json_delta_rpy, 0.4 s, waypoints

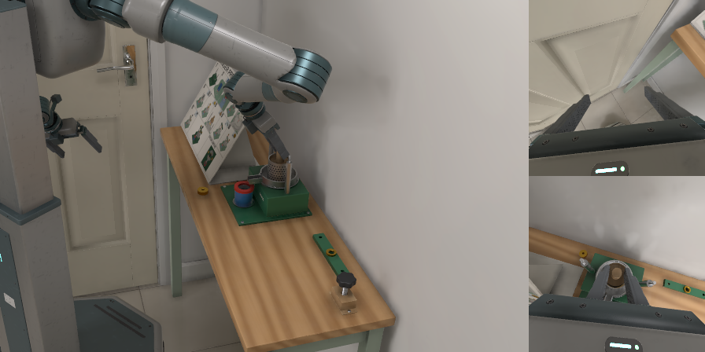R 492 -409 172, 48 -24 -84, -44 -90 0, 34. L 317 284 -12, 58 6 -81, 47 -84 27, 128. Base. Camera -865 -1281 1059, 71 48 -52, 59 -81 5

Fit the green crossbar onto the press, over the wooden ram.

{"right": {"position": {"x": -53.8, "y": -23.8, "z": 48.8}, "rotation": {"roll": 0.0, "pitch": -0.1, "yaw": -0.7}}, "left": {"position": {"x": -0.7, "y": 0.4, "z": -0.1}, "rotation": {"roll": 0.5, "pitch": -0.3, "yaw": 0.1}}, "base": {"forward": 0.4, "left": 0.4, "turn_left": 0.0}}
